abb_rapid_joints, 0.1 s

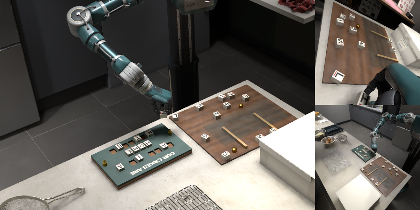R joints 36 77 -64 106 108 -44 -64, 403 -262 94, 0 1 -100, 30 95 1, 13, tips 15 27 124, 15 65 125, 6 45 62, -10 42 56, -22 42 51. Torso joints 888. Base. Camera 1990 -693 1268, -80 21 -57, 30 95 -7
MoveAbsJ [36.1,77.3,-64.2,106.1,107.5,-44.0,-64.1], vmax, fine, tool0;
g_MoveTo 12.8;
Set_thumb [15.1,27.2,124.4];
Set_index [15.2,65.0,125.4];
Set_middle [6.0,45.0,62.2];
Set_ring [-10.4,42.1,56.2];
Set_little [-22.0,41.8,50.7];
Set_torso [888.5];
Set_base [0.0,0.0,0.0];

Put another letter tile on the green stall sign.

MoveAbsJ [33.7,81.5,-63.4,103.4,109.9,-36.4,-57.6], vmax, fine, tool0;
g_MoveTo 0.0;
Set_thumb [16.0,40.2,120.5];
Set_index [16.9,52.5,121.7];
Set_middle [6.0,45.1,62.2];
Set_ring [-10.6,42.3,56.1];
Set_little [-21.6,41.9,50.6];
Set_base [-0.2,-0.1,0.0];
